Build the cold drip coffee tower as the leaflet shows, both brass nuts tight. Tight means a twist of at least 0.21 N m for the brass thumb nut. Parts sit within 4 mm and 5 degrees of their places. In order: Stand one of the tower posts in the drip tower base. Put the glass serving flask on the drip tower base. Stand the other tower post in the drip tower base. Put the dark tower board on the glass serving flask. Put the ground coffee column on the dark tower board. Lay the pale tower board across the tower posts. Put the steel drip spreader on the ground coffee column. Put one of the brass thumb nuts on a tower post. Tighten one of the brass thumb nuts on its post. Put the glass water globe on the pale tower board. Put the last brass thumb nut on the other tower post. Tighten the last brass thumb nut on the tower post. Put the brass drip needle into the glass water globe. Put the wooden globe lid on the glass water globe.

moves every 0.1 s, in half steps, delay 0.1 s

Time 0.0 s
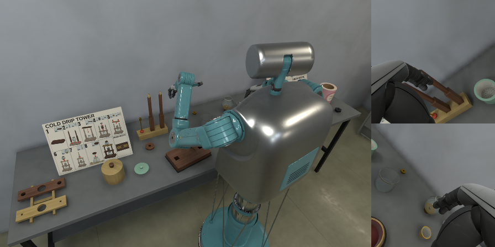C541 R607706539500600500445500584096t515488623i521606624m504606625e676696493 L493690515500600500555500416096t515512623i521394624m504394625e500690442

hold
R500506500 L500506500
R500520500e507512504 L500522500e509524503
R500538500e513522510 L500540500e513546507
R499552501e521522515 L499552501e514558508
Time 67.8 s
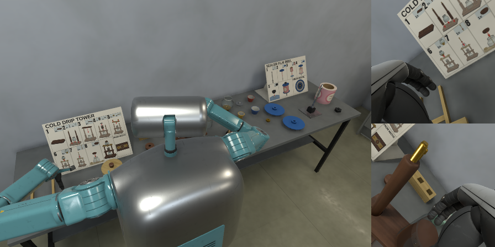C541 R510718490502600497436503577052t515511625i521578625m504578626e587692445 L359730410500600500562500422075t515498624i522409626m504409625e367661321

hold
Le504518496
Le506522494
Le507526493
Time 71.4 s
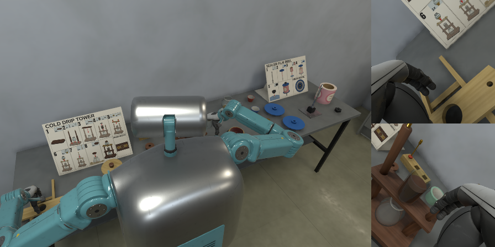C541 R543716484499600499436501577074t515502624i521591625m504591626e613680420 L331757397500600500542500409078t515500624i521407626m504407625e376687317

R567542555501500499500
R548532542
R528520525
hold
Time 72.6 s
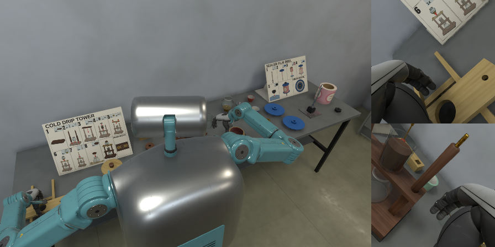C541 R554723493500600499436501577074t515502624i521591625m504591626e613681418 L331763397500600500542500409078t515500624i521407626m504407625e377690318

L501528501
L501516499
hold
L500500500
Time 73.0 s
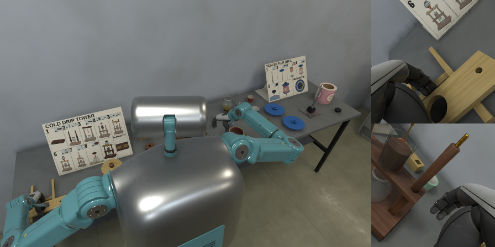C541 R554723493500600499436500577074t515502624i521591625m504591626e613681418 L331768397500600500542500409078t515500624i521407626m504407625e379694320

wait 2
Lt500495500i500504500m500505500
hold
Li500504500m500505500
Lt500496500i500504500m500505500
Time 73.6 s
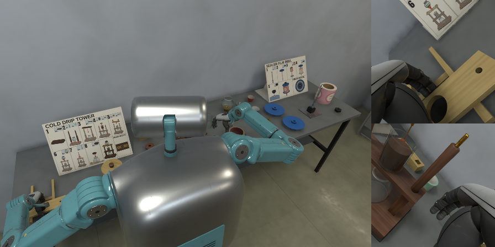C541 R554723493500600499436501577074t515502624i521591625m504591626e613681418 L332768397500600500542500409070t515496624i521411626m504412625e379694320

Lt500496500i500504500m500505500
Lt500496500i500504500m500505500
Lt500496500i500504500m500505500
Lt500496500i500504500m500505500
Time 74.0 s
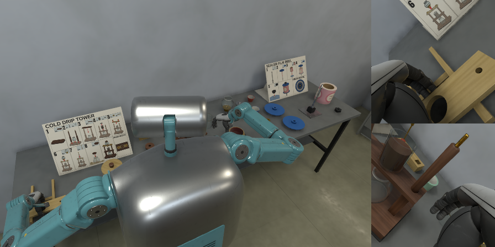C541 R554723493500600499436501577074t515502624i521591625m504591626e613681418 L332768397500600500542500409061t515492624i521415626m504417625e379694320

Lt500496500i500504500m501500500
Lt500501500i500505500m500499500
Lt500501500i500505500
Lt500496500i500502500m500502500
Lt501488499i500504499m500504499
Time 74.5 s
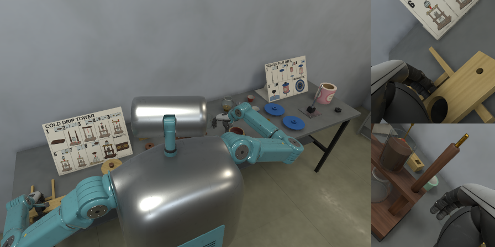C541 R554723493500600499436501577074t515502624i521591625m504591626e613681418 L332768397500600500542500409056t515490624i521420626m504419625e379694320

Lt501482498i500508499m500506499
L501486501
L503460503t501483498i499511499m500507499
L514438511500502500500
L537432525500506500500
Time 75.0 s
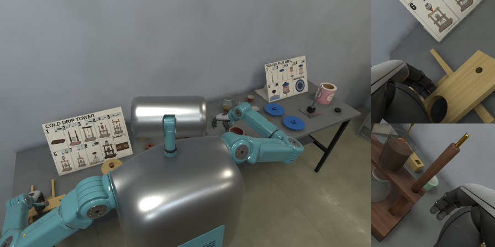C541 R554723493500600499436501577074t515502624i521591625m504591626e613681418 L332763398500600500542500409053t515488624i521420625m504420625e377690318

L557434539500510500500
L568436551501512499500
L575438555501514499500
L577438556500514500500
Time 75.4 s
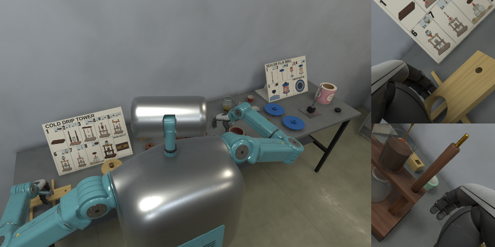C541 R554723493500600499436501577074t515502624i521591625m504591626e613681418 L344749406500600500535500406053t515488624i521420625m504420625e375686317

L578438555500514500500
L577438556501514499500
L577438556500514497500
L577438556499514499500
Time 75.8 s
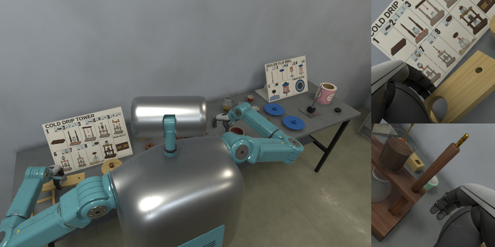C541 R554723493500600499436501577074t515502624i521591625m504591626e613681418 L358738416500600500527501404053t515488624i521420625m504420625e374687321

L577440553500514500500
L574442553500514500500
L564448546501512499500
L548460536501510499500
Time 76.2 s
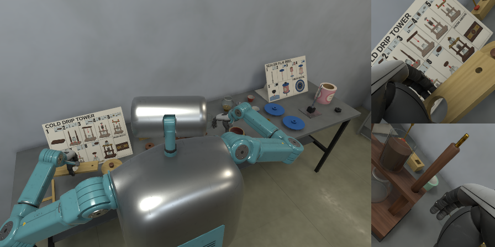C541 R554723493500600499436501577074t515502624i521591625m504591626e613681418 L376724429500600500516500401053t515488624i521420625m504420625e374691336

L530476521t500483498
hold
L503498503
L500500500
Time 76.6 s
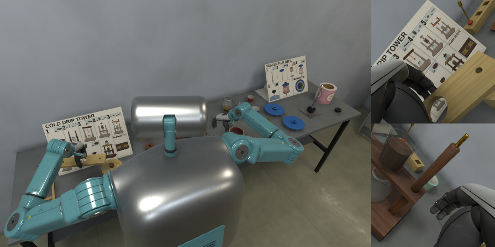C541 R554723493500600499436501577074t515502624i521591625m504591626e613681418 L381720433500600500513500401053t515488624i521420625m504420625e374692340

hold
B500499500
B500493504
B501481512
B503467521
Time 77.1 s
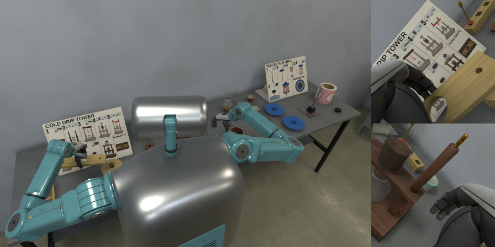C541 R555722495500600500435501576074t515502624i521591625m504591626e615681421 L383720432500600501514501401053t515488624i521420625m504420625e378692339

B504455528
B504447534
B505442538
B505439539
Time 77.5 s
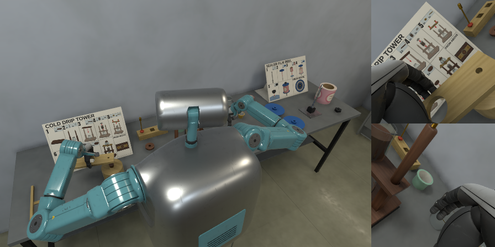C541 R560723512500600499427501569074t515502624i521591625m504591626e627681444 L395720432500600501524501403053t515488624i521420625m504420625e399692339

B505440538
B505445535
B505452531
B503462525
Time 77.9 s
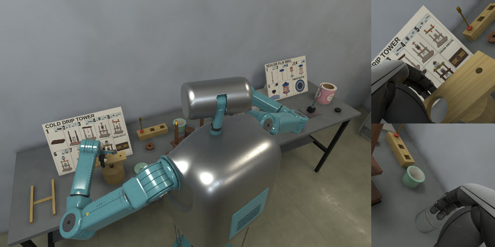C541 R564723529500600499421501561074t515502624i521591625m504591626e636681465 L407720433500600501533501406053t515488624i521420625m504420625e417692340

B502475517
B501488508
B499493504
B497486509
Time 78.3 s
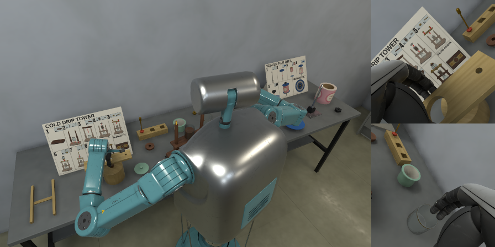C541 R564723536500600499418501558074t515502624i521591625m504591626e640681479 L412720434500600501538500407053t515488624i521420625m504420625e430692342

B494473519
B492459528
L504496504499500501500 B491449534
L501498501 B490442539
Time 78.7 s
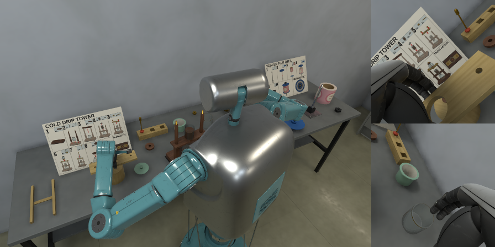C541 R567723543500600499415501552074t515502624i521591625m504591626e645681488 L421720432500600501543501410053t515488624i521420625m504420625e441692341

B489440541
B490440540
B491444537
B491452533
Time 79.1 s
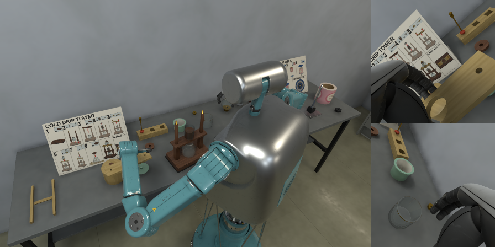C541 R571723561500600499409501540074t515502624i521591625m504591626e656681520 L442720431500600500555500417053t515488624i521420625m504420625e476692344

B493462527
B495473519
B497486510
Lt499483498i500511499 B498494505
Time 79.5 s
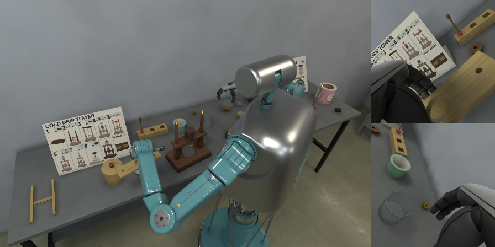C541 R571723569500600499406501535074t515502624i521591625m504591626e659681532 L451720431499600500560500420053t515488624i521420625m504420625e491692346

B494489509
B488477518
B482464526
B478454533
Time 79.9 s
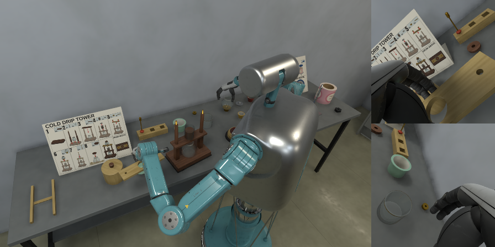C541 R573723572501600500405501530074t515502624i521591625m504591626e663681540 L459720428500600500564500423053t513488624i521420626m504420625e503692346

B476447538
Lt502483498 B475444540
B474444540
B475448539
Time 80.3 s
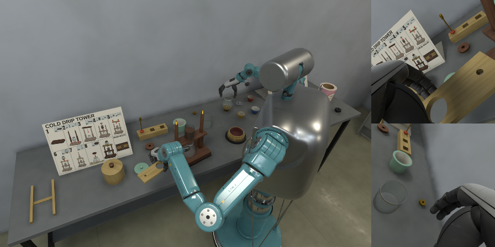C541 R577723583501600499402501519074t515502624i521591625m504591626e670681562 L482720426500600500573500431053t514488624i521420626m504420625e535692350

B479454534
B483463528
B487473520
B493485511
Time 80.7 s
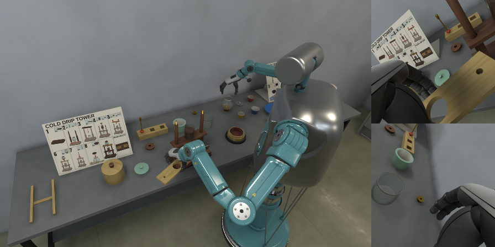C541 R580723591500600499400501510074t515502624i521591625m504591626e674681578 L498720427500600500579500438053t514488624i521420626m504420625e558692355

hold
hold
hold
hold
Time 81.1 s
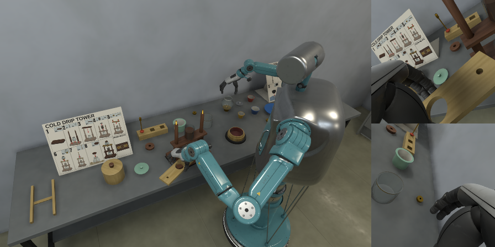C541 R579723591501600500400501509074t515502624i521591625m504591626e674681579 L498720426500600500579500439053t514488624i521420626m504420625e559692356

hold
hold
hold
R519500521t500498500i500502500m500502500
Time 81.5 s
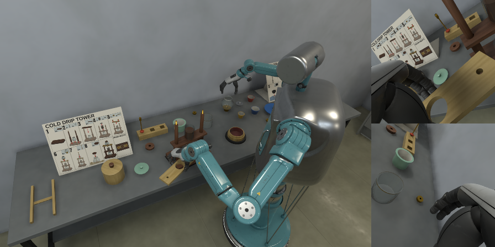C541 R579723591500600500400501509074t515502624i521591625m504591626e674681579 L498720426500600500579500438053t514488624i521420626m504420625e559692355

R540504545
R557512562
R565520570 Lt503483498
R565532573
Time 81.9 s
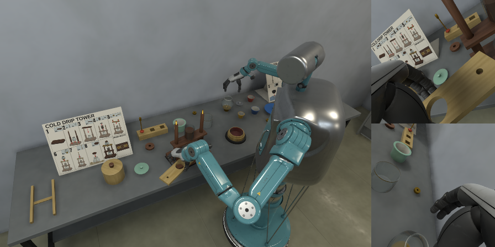C541 R590725602500600499400500509078t515500624i521593625m504593626e679685575 L499720426500600500579500438053t515488624i521420626m504420625e559692355

R563544570
R558558563
R553568558
R547578552503500500500
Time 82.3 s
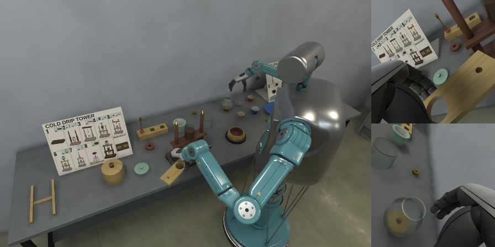C541 R602736616500600499400500509078t515500624i521593625m504593626e681689571 L499720426500600500579500438053t516488624i521420626m504420625e559692355

R541582549 Lt500483498
R537584542
R531580537
R521568524
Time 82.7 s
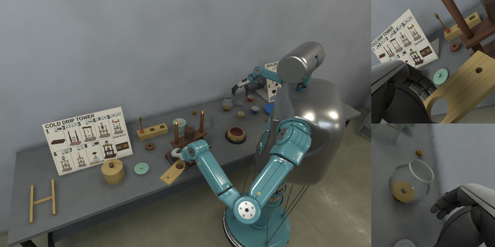C541 R610754625500600500400500509078t515500624i521593625m504593626e677694570 L499720426500600500579500438053t516488624i521420626m504420625e559692355

R511548511
R504526504
hold
hold
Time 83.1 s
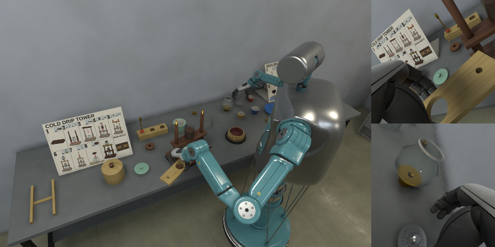C541 R611760627500600500400500509078t515500624i521593625m504593626e674696570 L499720426500600500579500438053t515488624i521420626m504420625e559692355

R500500500500500500500
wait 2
R501516499
R501534499
R500542500
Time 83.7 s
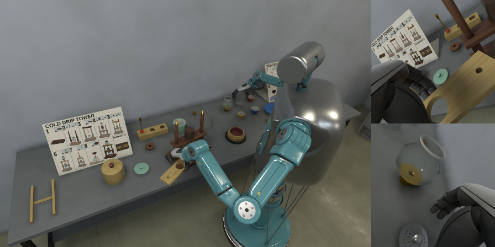C541 R612764626500600500400500509078t515500624i521593625m504593626e672698570 L499720426500600500579500438053t515488624i521420626m504420625e559692355

R499538501
R500534500
R501528499
R500516500
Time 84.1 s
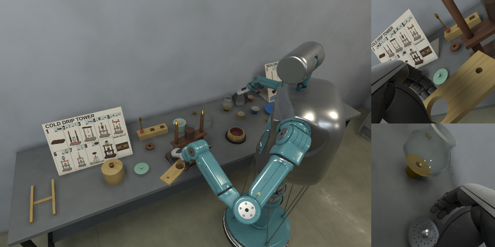C541 R612771627500600500400500509078t515500624i521593625m504593626e669701569 L499720426500600500579500438053t515488624i521420626m504420625e559692355

hold
R500500500
Lt499483498
hold
Rt500505500i500495500m500495500
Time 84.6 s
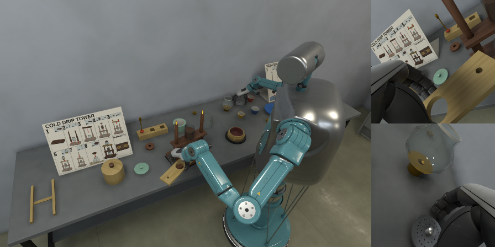C541 R612771627500600500400500509078t515500624i521593625m504593626e668701569 L499720426500600500579500438053t515488624i521420626m504420625e559692355

hold
Ri500495500m500495500
Rt500504500i500495500m500495500
Rt500504500i500495500m500495500
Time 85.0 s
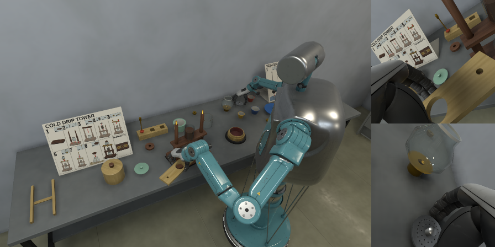C541 R612771627500600500400500509069t515505624i521588625m504588626e668701569 L499720426500600500579500438053t514488624i521420626m504420625e559692355

Rt500504500i500495500m500495500
Rt500504500i500495500m500495500
Rt500504500i500495500m500495500
Rt500504500i500495500m500494500
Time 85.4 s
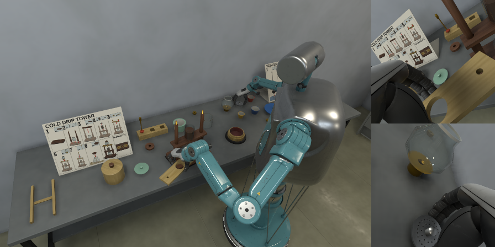C541 R612771627500600500400500509058t515509624i521582625m504582626e668701569 L499720426500600500579500438053t514488624i521420626m504420625e559692355

Rt500499500i500499500m500494500 Lt502483498
Rt500502500i500499500m500499499
Rt500508500i500496500m500499499
Rt501514499i500493499m500498499
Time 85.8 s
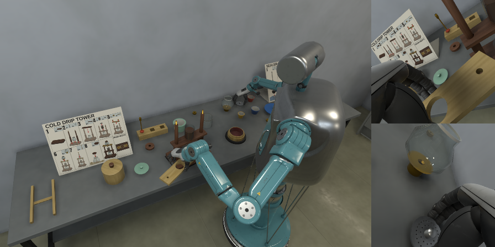C541 R612771627500600500400500509054t515510624i521579626m504578626e668701569 L499720426500600500579500438053t515488624i521420626m504420625e559692355

hold
Rt501513499i499491499m500495499
Re490514490
Rt500512499e480526483
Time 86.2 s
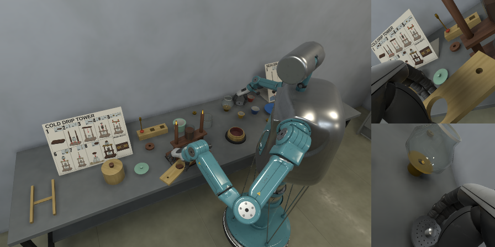C541 R612771627500600500400500509052t515512625i521579625m504579625e668702568 L499720426500600500579500438053t515488624i521420626m504420625e559692355

Re477530480
R500482500
R499454501e510502496
R497428506e520488506
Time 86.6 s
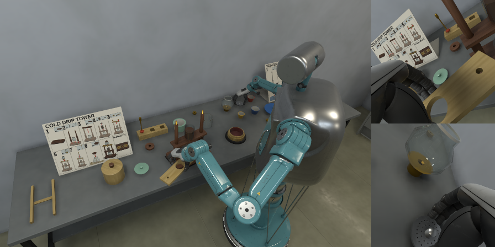C541 R611770626500600500400500509052t515512625i521578625m504578625e665705566 L499720426500600500579500438053t515488624i521420626m504420625e559692355

R493412510
R487402516500502500500
R483394520500504500500
R482388521
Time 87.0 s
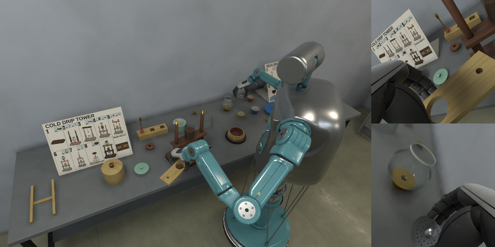C541 R610750629500600501401500510052t515512625i521578625m504578625e670700569 L499720426500600500579500438053t515488624i521420626m504420625e559692355

R482388521497504500500
R482388521
R483388523500504500500
R480388520
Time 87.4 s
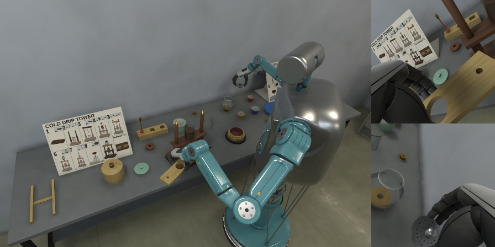C541 R606727634500600500401500512052t515512625i521578625m504578625e669690577 L499720426500600500579500438053t515488624i521420626m504420625e559692355

R476388516500504500500
R469392503
R460398486500504500500
R447412462500504500500
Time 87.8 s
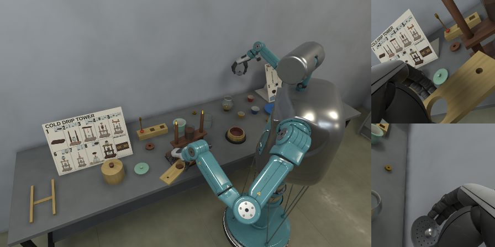C541 R600704636500600500401500515052t515512625i521578625m504578625e665679583 L499720426500600500579500438053t515488624i521420626m504420625e559692356

R437432441499504501500
R432456427499504501500
R430478417499504501500
R432492410500504500500e499486504
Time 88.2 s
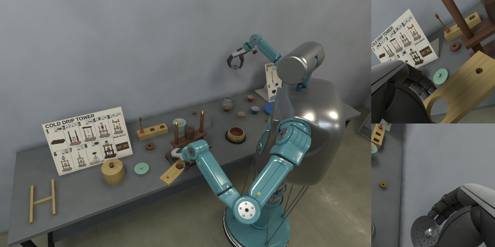C541 R589692625501600500402500518052t515512625i521578625m504578625e664675585 L499720426500600500579500438053t515488624i521420626m504420625e559692356

R432496407500504503500
R433498408
R437500416499502501500
R442502423
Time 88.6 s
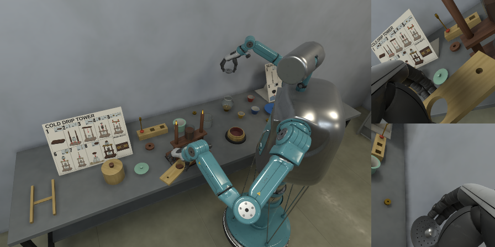C541 R575690606500600500402500521052t515512625i521578625m504578625e663670587 L499720426500600500579500438053t515488624i521420626m504420625e559692356

R447502428499502501500
R447500431499504501500
R442500425
R436500417499502501500
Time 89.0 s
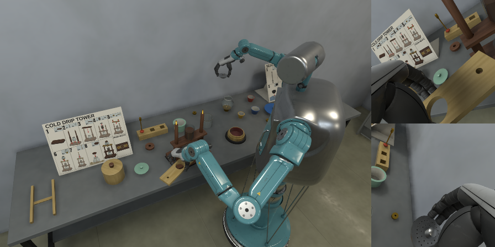C541 R562691589501600500403501523052t515512625i521578625m504578625e650670589 L499720426500600500579500438053t515488624i521420626m504420625e559692356

R433498408500502503500
R433498406
R430498406500502500500
R432500407500504500500
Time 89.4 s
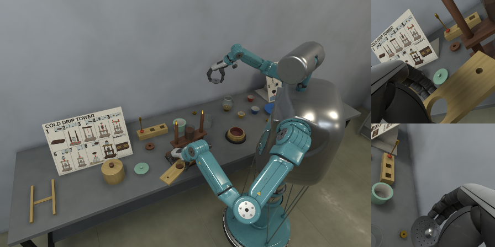C541 R548691570500600500403500525052t515512625i521578625m504578625e629679585 L499720426500600500579500438053t515488624i521420626m504420625e559692356

R432498407
R433500406500504500500t499513499
R432500407
R432500407499502501500
